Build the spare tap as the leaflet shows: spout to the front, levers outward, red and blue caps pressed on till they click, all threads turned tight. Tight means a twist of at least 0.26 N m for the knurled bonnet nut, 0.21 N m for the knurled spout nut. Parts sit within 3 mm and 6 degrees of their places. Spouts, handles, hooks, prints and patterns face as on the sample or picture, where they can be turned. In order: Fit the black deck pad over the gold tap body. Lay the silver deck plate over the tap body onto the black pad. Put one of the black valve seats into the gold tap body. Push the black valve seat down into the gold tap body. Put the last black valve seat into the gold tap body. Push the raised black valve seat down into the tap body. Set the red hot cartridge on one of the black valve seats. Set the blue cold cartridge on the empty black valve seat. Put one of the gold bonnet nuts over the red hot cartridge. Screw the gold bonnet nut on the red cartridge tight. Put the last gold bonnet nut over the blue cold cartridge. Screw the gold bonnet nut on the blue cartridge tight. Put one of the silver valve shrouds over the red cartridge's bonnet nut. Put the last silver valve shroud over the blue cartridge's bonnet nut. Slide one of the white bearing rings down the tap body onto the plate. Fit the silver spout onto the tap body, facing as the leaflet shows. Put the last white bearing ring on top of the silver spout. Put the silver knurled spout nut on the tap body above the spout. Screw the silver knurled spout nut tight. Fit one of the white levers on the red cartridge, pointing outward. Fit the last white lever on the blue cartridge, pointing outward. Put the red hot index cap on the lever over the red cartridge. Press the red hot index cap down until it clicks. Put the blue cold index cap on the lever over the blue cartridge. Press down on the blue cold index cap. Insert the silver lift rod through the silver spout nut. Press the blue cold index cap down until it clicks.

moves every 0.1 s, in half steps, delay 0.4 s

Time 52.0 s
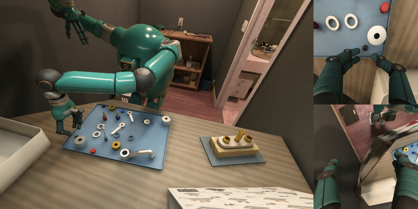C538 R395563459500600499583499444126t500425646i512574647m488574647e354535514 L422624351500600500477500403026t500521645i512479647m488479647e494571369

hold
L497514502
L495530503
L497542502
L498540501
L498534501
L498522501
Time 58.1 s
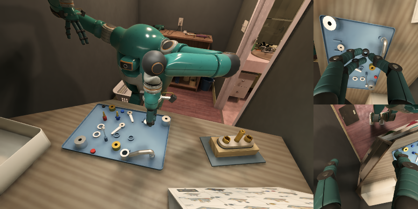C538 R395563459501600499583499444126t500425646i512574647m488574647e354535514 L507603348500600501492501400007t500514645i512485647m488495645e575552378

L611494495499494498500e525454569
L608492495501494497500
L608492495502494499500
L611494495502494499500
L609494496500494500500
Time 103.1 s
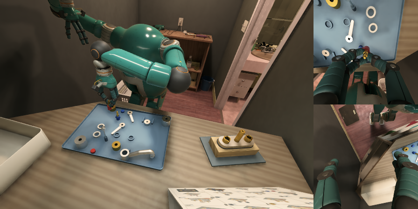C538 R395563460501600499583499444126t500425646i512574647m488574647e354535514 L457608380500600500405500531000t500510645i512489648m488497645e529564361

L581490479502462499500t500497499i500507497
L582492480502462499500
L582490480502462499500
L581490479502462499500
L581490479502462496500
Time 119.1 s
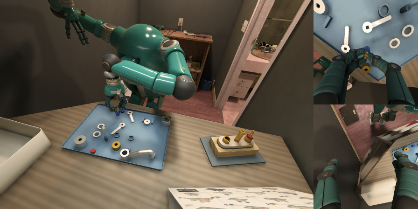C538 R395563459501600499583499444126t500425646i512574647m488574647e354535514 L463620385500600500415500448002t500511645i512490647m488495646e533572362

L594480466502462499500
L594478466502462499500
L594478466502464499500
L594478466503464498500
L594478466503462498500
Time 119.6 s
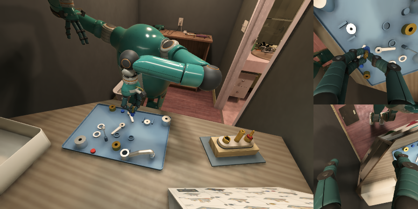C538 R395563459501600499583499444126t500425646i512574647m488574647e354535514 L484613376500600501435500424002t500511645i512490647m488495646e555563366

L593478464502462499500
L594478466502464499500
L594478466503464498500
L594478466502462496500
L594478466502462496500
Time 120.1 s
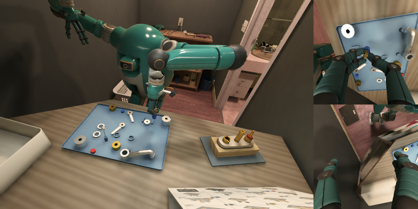C538 R395563459501600499583499444126t500425646i512574647m488574647e354535514 L510607367500600503465503406002t500511645i512490647m488495646e580548383

L594478466503464498500e516470551
L594476466502464499500e513480542
L594476466501462497500
L594478466502462496500
L593480467502462496500t500498499i500507497
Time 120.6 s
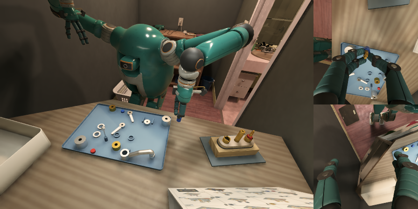C538 R395563460501600499583499444126t500425646i512574647m488574647e354535514 L535601358500600506500506400002t500511645i512490647m488495646e590533403

L592478465502464496500
L594478466502464496500
L593482467502462496500
L583504470501462494500
L566530477501466494500
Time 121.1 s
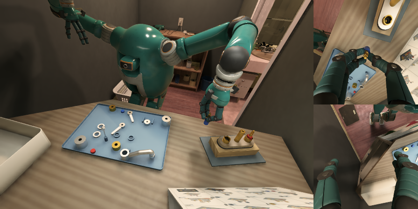C538 R395563460501600499583499444126t500425646i512574647m488574647e354535514 L561595348499600508535508407002t500512645i512490647m488495646e592528412

L538552485502480496500
L512562492502492499500
L499552498
L498536501
L500518500
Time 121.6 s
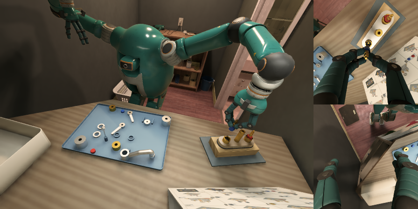C538 R395563460501600499583499444126t500425646i512574647m488574647e354535514 L583596340500599510564508423003t500512645i512490647m488495646e591529409

hold
hold
hold
hold
hold
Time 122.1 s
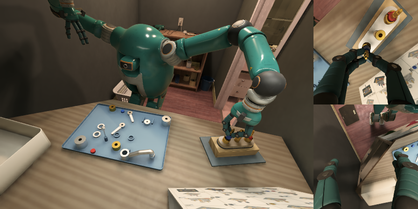C538 R395563460500600499583499444126t500425646i512574647m488574647e354535514 L583607340500599511565508425003t500512645i512490647m488495646e591531406

hold
L499502503496500500500
L499506506493500500500e507494519
L499506506494500502500
L499506503
L500506500
L500506500
hold
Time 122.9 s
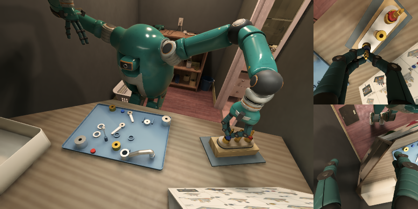C538 R395562460500600499583499444126t500425646i512574647m488574647e354535514 L583608341500600507565506424003t500512645i512490647m488495646e591530408

hold
hold
L500506500t500495499m500501499
L500510500t500491497i500509496m500504498
L500512500t500488496i500512495m500506497
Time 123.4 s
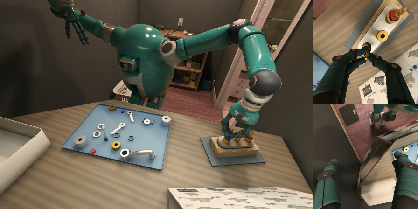C538 R395563460501600499583499444126t500425646i512574647m488574647e354535514 L583609341499600507565506424002t500512645i512491647m488495646e592530409

L500514500
Lt500491496i500514494
hold
hold
hold
hold
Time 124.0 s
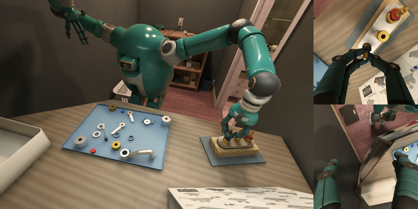C538 R395563460501600499583499444126t500425646i512574647m488574647e354535514 L583610341499600507565506424000t500509645i512490647m488499644e592531408

L502510499503500501500
L502514499504498502500
L502516499505498504500
L503516498506498506500
L503518498505498504500
L502516499505498504500
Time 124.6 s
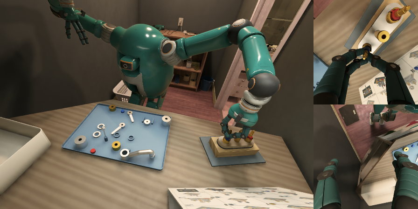C538 R395563460501600499583499444126t500425646i512574647m488574647e354535514 L583610341499600507565506424000t500509644i512489647m488499643e592531408

hold
hold
hold
hold
hold
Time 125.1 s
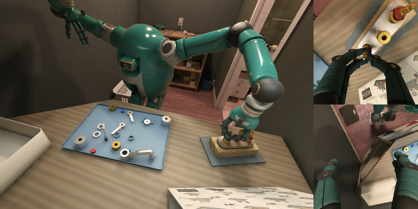C538 R395563460501600499583499444126t500425646i512574647m488574647e354535514 L583612340495599511566512426000t500509644i512489647m488499643e591533405

L501506502
L501502502t500495498i500512495m500501499
L503502501t500498500i500504499m500501500
Lt500501500i500499500m500499500
Lt500502500i500498500m500497500
Lt500503499i500497499m500496500
L500502500t500504500i500496500m500495501
Lt500506501m500490502
Li500498500m500490502
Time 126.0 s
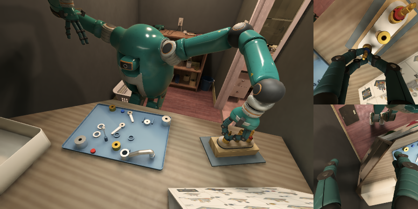C538 R395563460501600499583499444126t500425646i512574647m488574647e354535514 L583612340495599512566513426000t500510645i512488647m488499644e591533405

Lt500502501m500492502
Lm500495502
Lm500497501
hold
Lt500501500
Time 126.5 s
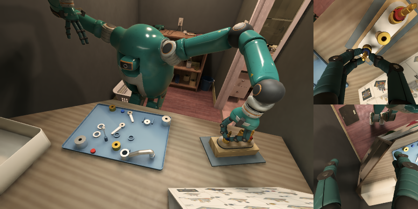C538 R395562460500600499583499444126t500425646i512574647m488574647e354535514 L583613340495599512566513426012t500516645i512484647m488490645e591533405

L500496500
L500476500
L498454501t500504500i500496500m500495500
L491434504500502500500t500513500i500488500m500487500
L478426510500506500500i500488500
L447452525498510501500
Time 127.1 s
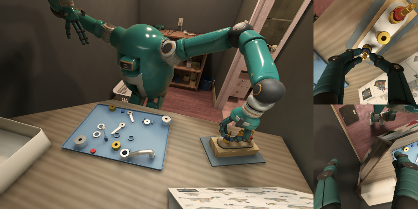C538 R395563459500600499583499444126t500425646i512574647m488574647e354535514 L583612340495599512566513426016t500517645i512484647m488484646e591533405

L416490540498514501500e505486526
L402510546498516501500e506492520
L399516546498518501500
L399518546498518501500
L397518547497516502500
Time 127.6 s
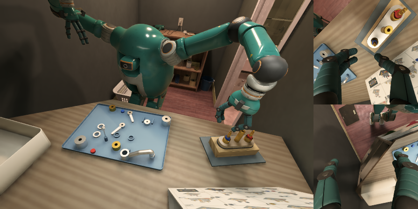C538 R395562460500600499583499444126t500425646i512574647m488574647e354535514 L575597344495599511562512422040t500530645i512472647m488472647e591529410

L397516547497516502500
L399518546498516501500
L400518545498516501500
L399518546498518501500
L399518546499518503500
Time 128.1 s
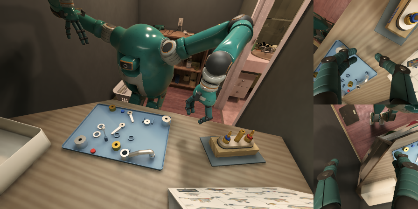C538 R395563459500600499583499444126t500425646i512574647m488574647e354535514 L547601357497600509549510413042t500530645i512471647m488471647e592527412

L399518546498516504500
L397516547497516502500
L397516547498516501500e442586402
L399518546498516501500e419580403
L399516546497516499500
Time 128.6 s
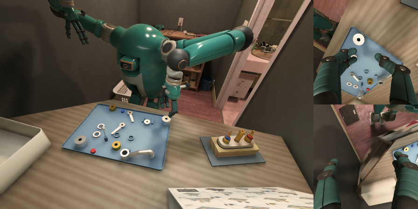C538 R395563460500600499583499444126t500425646i512574647m488574647e354535514 L520606370498600508534508406042t500530645i512471647m488471647e589535400

L397516547497516499500
L397516547497516502500
L398518549498518501500
L398518549497518499500
L397518547497516499500
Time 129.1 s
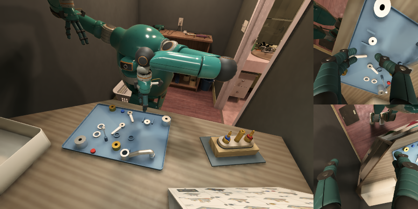C538 R395563459500600499583499444126t500425646i512574647m488574647e354536513 L492611383499600505519505402042t500530645i512471647m488471647e570557374

L402516546498516501500e375520494
L413518542498516501500
L426520536496512500500
L451528524498508501500
L474526512498506501500
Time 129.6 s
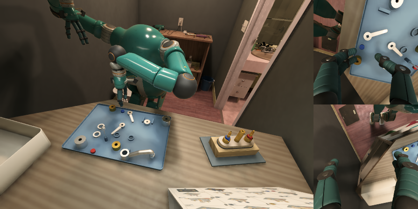C538 R395563459500600499583499444126t500425646i512574647m488574647e354536513 L464615396500600502503502400042t500530645i512471647m488471647e533570361

L491518504500504500500
hold
hold
hold
L500500500
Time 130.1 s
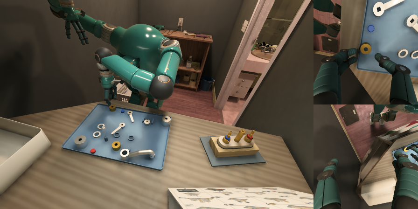C538 R395563459500600499583499444126t500425646i512574647m488574647e354535514 L450621402501600500494500400042t500530645i512471647m488471647e513574363

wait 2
L502514499
L502530496
L502538496
L502538499
L500532500
L500522500
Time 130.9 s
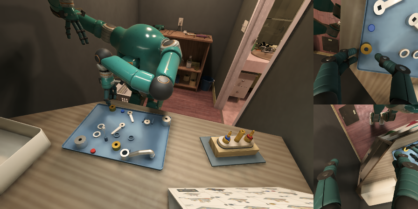C538 R395563460500600499583499444126t500425646i512574647m488574647e354535514 L450623403500600500493500400042t500530645i512471647m488471647e513575363

L500512500
L500504500
hold
Lt500496500i500504500m500504500
Lt500495500i500505500m500505500
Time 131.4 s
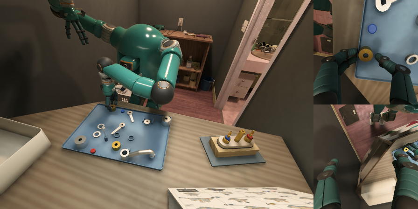C538 R395563460500600499583499444126t500425646i512574647m488574647e354535514 L450632402501600500493500400042t500530645i512471647m488471647e514581364

Lt500495500i500505500m500505500
Lt500495500i500505500m500505500
Lt500495500i500505500m500505500
Lt500500501i500505500m500505500
Lt500498499i500501499m500501499
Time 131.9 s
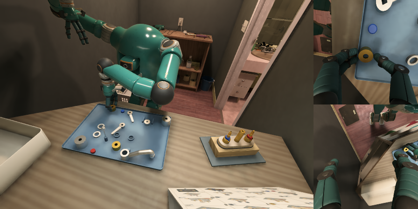C538 R395563460500600499583499444126t500425646i512574647m488574647e354535514 L450632402500600500493500400035t500526645i512475647m488475647e514581364

Lt500494498i500503499m500503499
Lt500489496i500505498m500505498
Lt500489497i500507498m500507498
Li500508498m500508498
L500496500
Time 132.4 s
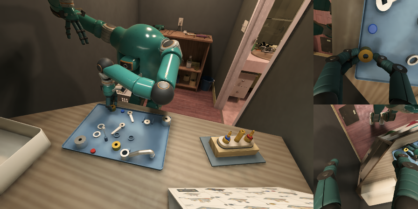C538 R395563460500600499583499444126t500425646i512574647m488574647e354535514 L450632402500600500494500400030t500525646i512478647m488478647e514581364

L500490500
L500480500
L500474500
L500474500
L500480500
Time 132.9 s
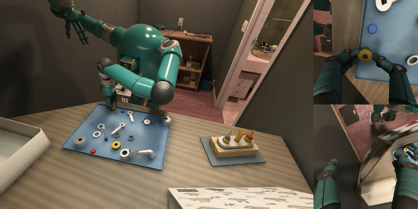C538 R395563459500600499583499444126t500425646i512574647m488574647e354535514 L450632402500600500494500400027t500523645i512478647m488478646e514581364

L500488500
hold
hold
hold
hold
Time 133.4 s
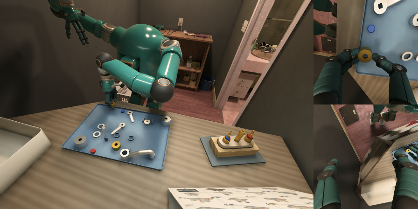C538 R395563460500600499583499444126t500425646i512574647m488574647e354535514 L450626402500600500494500400027t500523645i512479647m488478646e514578363

L511484495500496500500
L526468488500492500500
L551468477501490502500
L574476467500488500500
L590480459500484500500
L597480455500482500500
L598480454500484500500
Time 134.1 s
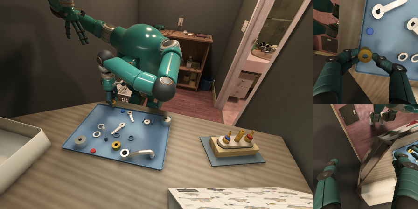C538 R395563460501600499583499444126t500425646i512574647m488574647e354535514 L453622401500600500496500400027t500523645i512479647m488478646e516575363

L597478455500484500500
L600478455501484497500e626444545
L600478455501482497500
L601478457500482500500
L602480459500484500500
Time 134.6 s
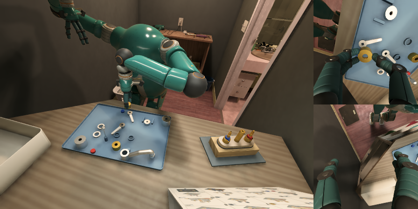C538 R395563459501600499583499444126t500425646i512574647m488574647e354535514 L476616390499600500511500401027t500523645i512479647m488478646e546568364

L603478460499484498500
L602478463499482498500
L603478465499482498500
L605478468500484500500e533424607
L605478468500484500500
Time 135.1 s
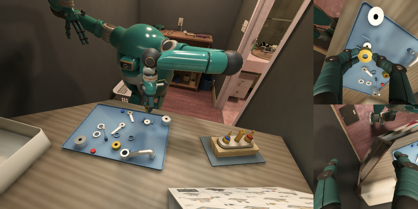C538 R395563459501600499583499444126t500425646i512574647m488574647e354535514 L504610378499600501526501404027t500523645i512479647m488478646e579550382

L605478468499482498500
L604478469501482497500
L604478469502484499500
L604478469500484500500e506488543
L604478469499482498500e507496533
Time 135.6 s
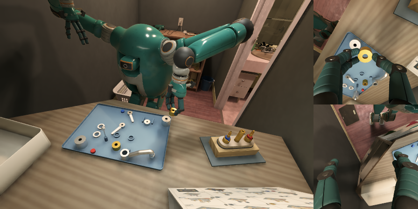C538 R395563460501600499583499444126t500425646i512574647m488574647e354535514 L532605368499600500542501409027t500523645i512479647m488478646e591528411

L604480469501482497500
L604480469502484499500
L604478469500484500500
L604478469499484498500
L604480469499482498500
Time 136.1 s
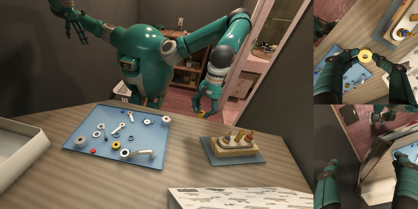C538 R395563460501600499583499444126t500425646i512574647m488574647e354535514 L560599360499600500556501417027t500523645i512479647m488478646e593523425

L604480469502482499500e505516478
L602482470502484499500e505522471
L596490472499484498500
L570518479499486498500
L539542487499490498500
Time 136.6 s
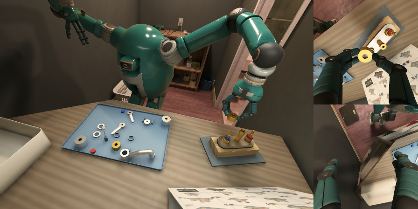C538 R395563460501600499583499444126t500425646i512574647m488574647e354535514 L588593351499600501569501427027t500523645i512479647m488478646e593523425

L515546493
L503532498
L498516501
hold
L501500502
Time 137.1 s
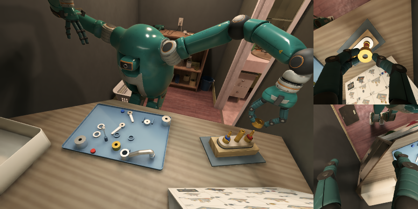C538 R395563460501600499583499444126t500425646i512574647m488574647e354535514 L610595345498600501578502437027t500523645i512479647m488478646e594528417

hold
L500500500
hold
hold
L499502498
L496504498
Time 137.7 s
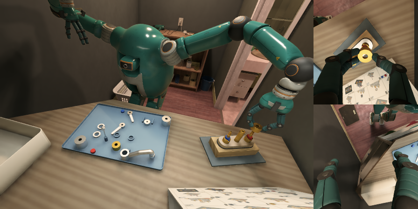C538 R395563460500600499583499444126t500425646i512574647m488574647e354535514 L610600344499600501578501437027t500523645i512479647m488478646e594529416

L496502498
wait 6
L500508500
L500516500
L500524500
L500526500
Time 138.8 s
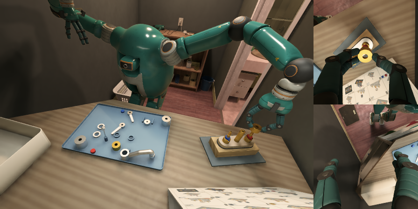C538 R395563459500600499583499444126t500425646i512574647m488574647e354535514 L609600344499600501578501437027t500523645i512479647m488478646e594529416

L500528500
L498526501
L500522500
L500518500
L500512500
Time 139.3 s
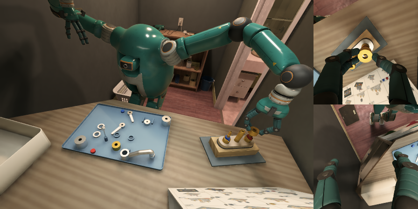C538 R395563459500600499583499444126t500425646i512574647m488574647e354535514 L610606344499600501578501437027t500523645i512479647m488478646e594529415

L500508500
L500508500
L500508500
L500508500
L500508500
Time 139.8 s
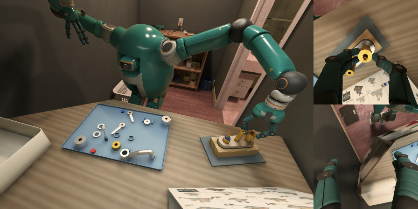C538 R395563459500600499583499444126t500425646i512574647m488574647e354535514 L609611344499600501578501437027t500523645i512479647m488478646e594530414

hold
hold
hold
hold
hold
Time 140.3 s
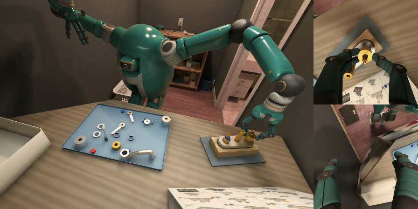C538 R395563459500600499583499444126t500425646i512574647m488574647e354535514 L609613344499600500578501437027t500523645i512479646m488478646e594531413

L500500500500514500500
L498500501499530498500
L498500501499556498500e507508507
L497500499500578500500
L498500501502588499500
L498500501502590499500
L498500501500590500500
L498500501500590500500
